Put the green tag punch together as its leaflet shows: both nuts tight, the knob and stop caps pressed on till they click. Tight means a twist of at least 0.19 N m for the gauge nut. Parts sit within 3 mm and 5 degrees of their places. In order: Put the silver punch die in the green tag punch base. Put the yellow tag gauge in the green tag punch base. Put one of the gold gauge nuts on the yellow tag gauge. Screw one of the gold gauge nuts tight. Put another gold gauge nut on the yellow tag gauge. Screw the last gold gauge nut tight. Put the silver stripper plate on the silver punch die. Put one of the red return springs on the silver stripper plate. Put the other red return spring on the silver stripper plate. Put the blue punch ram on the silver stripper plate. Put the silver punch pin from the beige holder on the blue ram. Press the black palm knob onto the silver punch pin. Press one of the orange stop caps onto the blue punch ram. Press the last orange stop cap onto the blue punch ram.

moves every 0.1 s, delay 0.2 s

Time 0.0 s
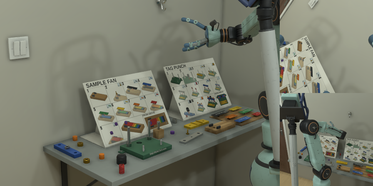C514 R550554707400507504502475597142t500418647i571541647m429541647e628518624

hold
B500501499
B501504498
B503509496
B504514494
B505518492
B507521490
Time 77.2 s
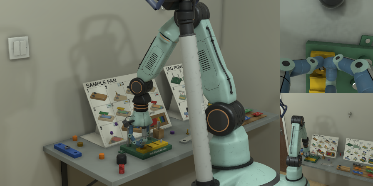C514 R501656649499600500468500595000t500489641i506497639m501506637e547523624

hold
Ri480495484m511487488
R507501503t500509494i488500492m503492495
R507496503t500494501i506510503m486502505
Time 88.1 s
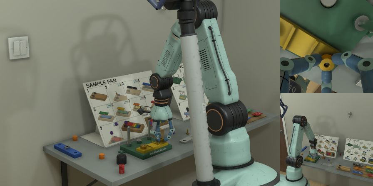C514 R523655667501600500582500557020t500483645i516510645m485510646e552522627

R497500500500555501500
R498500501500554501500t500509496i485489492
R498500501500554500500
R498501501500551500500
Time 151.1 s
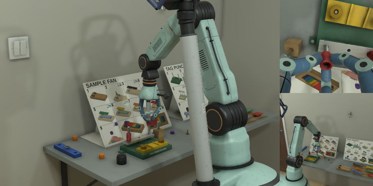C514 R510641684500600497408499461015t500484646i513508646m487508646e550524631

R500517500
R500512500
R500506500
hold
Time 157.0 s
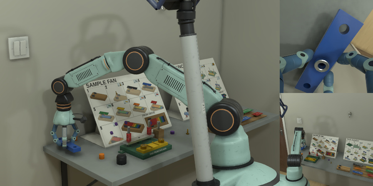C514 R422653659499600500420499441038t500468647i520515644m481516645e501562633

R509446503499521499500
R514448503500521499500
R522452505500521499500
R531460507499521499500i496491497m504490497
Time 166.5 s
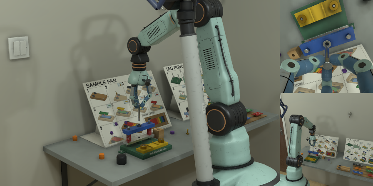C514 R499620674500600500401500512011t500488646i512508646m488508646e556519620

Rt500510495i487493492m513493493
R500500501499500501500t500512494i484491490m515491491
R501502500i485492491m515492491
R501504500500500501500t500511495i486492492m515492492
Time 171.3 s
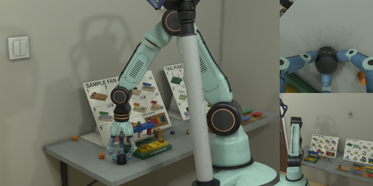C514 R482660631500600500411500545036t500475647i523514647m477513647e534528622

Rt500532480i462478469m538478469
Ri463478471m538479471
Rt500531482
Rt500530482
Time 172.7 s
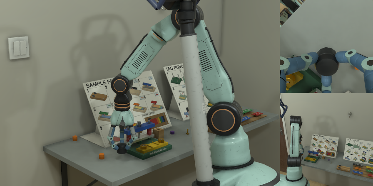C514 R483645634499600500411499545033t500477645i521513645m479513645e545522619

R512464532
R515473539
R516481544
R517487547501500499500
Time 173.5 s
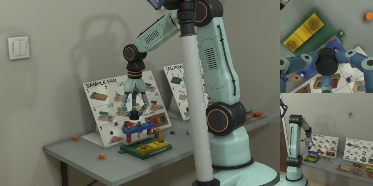C514 R497625667499600499411500545033t500477645i521513645m479513645e556519619

R504513514
R502509505
hold
hold
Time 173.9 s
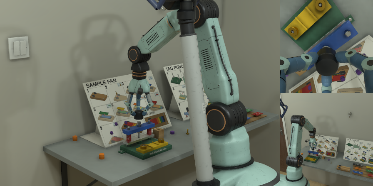C514 R499629674500600499411500545033t500477645i521513645m479513645e553521623

hold
R499504499
R500507498501500500500
R500508499
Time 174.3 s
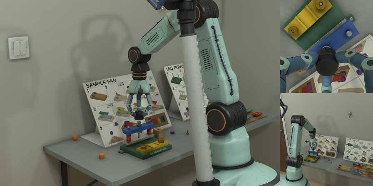C514 R499630674500600500411500545033t500477645i521513645m479513645e553521623

R500508500
R500510500
R500512500
R500513500
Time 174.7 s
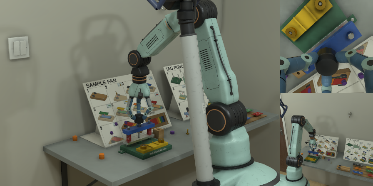C514 R499634674500600501411500545033t500477645i521513645m479513645e552521624

R500513500
R500512500
R500514500
R500514500
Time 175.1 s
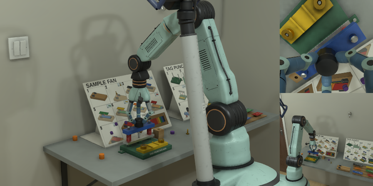C514 R500638674499600501411499545032t500477644i521513645m479513645e550522626

R500512500m537478472
R500508500
R500503500
R500498500
R500494499
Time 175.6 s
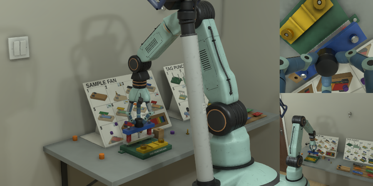C514 R499638674499600501411499545032t500477644i521513644m479513645e550522626

R500494499
R500496500
hold
hold
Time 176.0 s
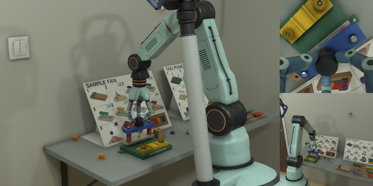C514 R500636674500600501411499545032t500477644i521512645m479512645e551522625

R500502500
R500504500
R500503500
hold
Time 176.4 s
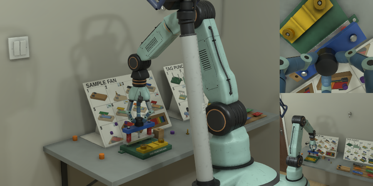C514 R499637674500600501411499545032t500477644i521512645m479512645e550522625

hold
Rt500516493i479488489m521488489
Rt500499500i499500500m501500500
Rt500498500i501501500m499501500
Rt500496500i503501500m497502500
Rt500494500i505503500m494503500
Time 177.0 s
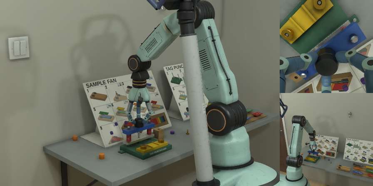C514 R499637674500600501411499545036t500475645i522513645m477513645e550522625

R500500500t500491501i507503501m493504501
R500494500t500494501
R499486499500501500500t500497501
R493477494500508500500t500499501
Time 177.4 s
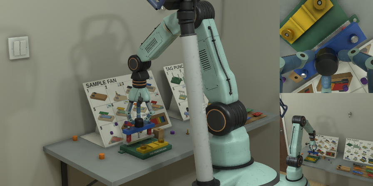C514 R499637674500600501411499545050t500467645i528516646m471516646e551522625

R484474487499516500500
R473482477499522500500
R463494469499526500500
R459503465499527500500
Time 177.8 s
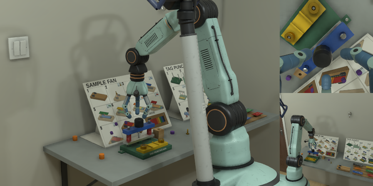C514 R494628670500600500420499560054t500465646i530517646m470518646e552521622

R459509465499527500500
R460517466499528501500
R462524469499528501500
R468533473499527501500
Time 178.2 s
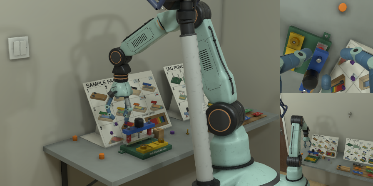C514 R477629655501600500450500586054t500465646i530517646m470518646e543524623

R473540478499527501500
R482546485499527501500
R489546491500524501500
R495536496500517501500
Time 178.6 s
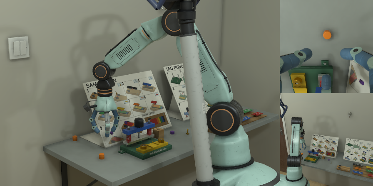C514 R464644645501600500489500599054t500465646i530517646m470518646e529531625

R499524499500510501500
R500512500500505501500
R500504500
hold
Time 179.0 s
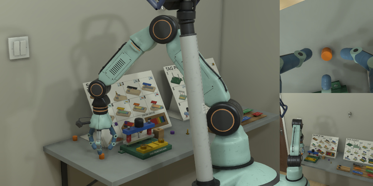C514 R462658643501600500512500599054t500465646i530517646m470518646e523536626

hold
R500507500t500506500i495498500m505497500
R500514499t500512500i490495500m510494500
R500512499t500512500m510494500
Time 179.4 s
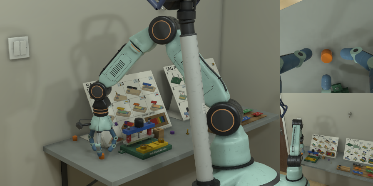C514 R462659643500600500512500599052t500466646i530517646m470517646e522536627

R500506499t500512500i490494500m510494500
Rt500511500i490494500m510494500
R500501500t500505500i491495500m506497500
Rt500504500i496498500m505497500
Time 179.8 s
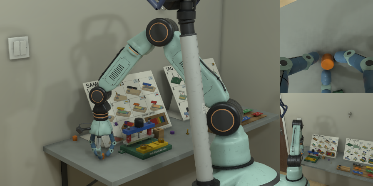C514 R462663643500600500512500599024t500482647i518510647m482510647e520538627

Rt500502499i498499499m503498499
Rt500507496i492495495m509495495
Rt500512494i486492491m515492491
Rt500509496i489494494m512494493
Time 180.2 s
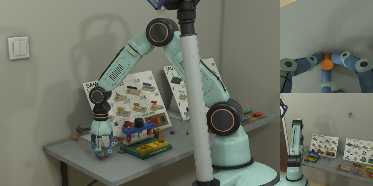C514 R462663643500600500512500599018t500485646i515509647m485508647e520538627

hold
Rm511494495
hold
hold
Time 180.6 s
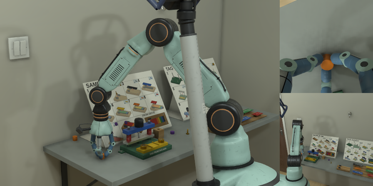C514 R462663643500600500512500599016t500485646i515508646m486508646e520538627

R500499500
R500493500
R500486500500501500500
R501474501500507500500
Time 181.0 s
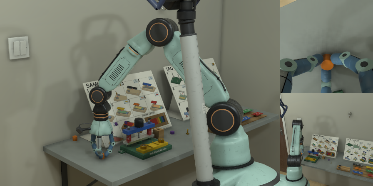C514 R462662643500600500512500599016t500485646i514508646m485508646e521537627

R504464503500513500500
R508457506499516500500
R513455510499518500500i489494494m512493493
R520459517500518500500t500510495i487493493m514492492
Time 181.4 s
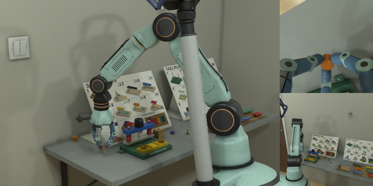C514 R463648644500600500528500596016t500485646i514508646m485508647e529531625

R527466522500518499500t500511495i486492492m515492491
R533475527500519499500t500512494i485491492m516492491
R536485530500519499500
R535494529500517499500
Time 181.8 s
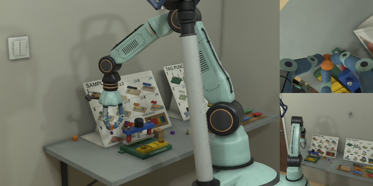C514 R475632653499600500554501584016t500486646i515508646m486508646e543524623

R532502526500515499500
R521509518500511500500
R510512508500507500500t500509496i487493493m513492493
R503509502t500508496i488494494m511493494
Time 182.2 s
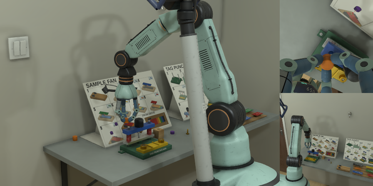C514 R488632663499600499571501570016t500486646i515508646m486508646e549522623

Ri489494495m510494495
hold
hold
R499502499501500499500t500511494i485492491m515492491
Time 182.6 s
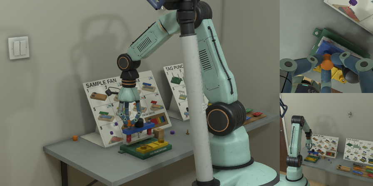C514 R489635664500600499573501568016t500485646i515508646m486508646e548522624

R499504499t500512494i484491490m516491490
R499506499
R500507500i484491491
R500509500
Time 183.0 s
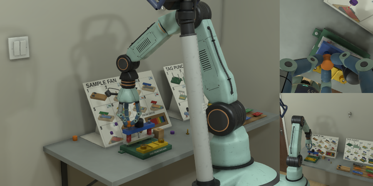C514 R488636664500600500573500568015t500486646i514508646m486508646e547523624

R500510500
R500510500
R501510500t500513494i483490490m517491490
R500510500t500514493i481489489m520490489
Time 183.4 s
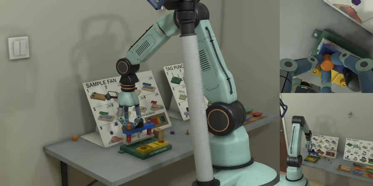C514 R488639664500600500573500568015t500486646i514508646m486508645e546523625

R500509500t500517491i479488487m522488487
R500506500i478487486m523487486
R501502500
R501499500t500517491
R500497500
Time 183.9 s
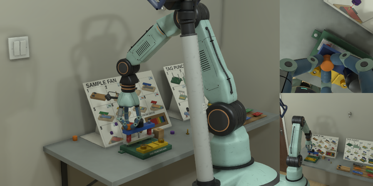C514 R488639664500600500573500568015t500486645i514508645m486508645e546523625

R500497500
Rt500516491i480489487m520489487
Rt500518490i478488485m522488485
hold
Rt500513493i483490490m517490490
Rt500505498i494496497m506497497
Rt500499500i501500500m499500500
Rt500497500i503502500m497502500
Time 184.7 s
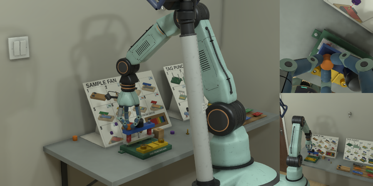C514 R488639664500600500573500568016t500485646i515508646m486508646e546523625

R500497500t500495500i504502500m496502500
R500493500t500489500i508505500m492505500
R499489499500498500500t500491500i506504500m494504500
R490484496502488500500t500494500
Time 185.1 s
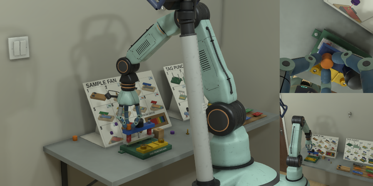C514 R488637664500600500573500568027t500479646i519511646m481510646e547523624

R480483492503477501500
R467491488504468501500
R457502487506463500500
R452512491507461499500
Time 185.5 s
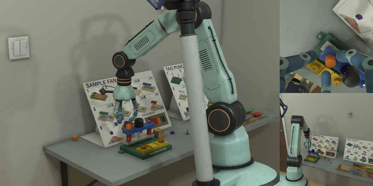C514 R480631661499600504549497587037t500473646i523513646m477513646e546523623

R453518497506461499500
R455522503506461499500
R457524507507462499500
R458525510508462498500
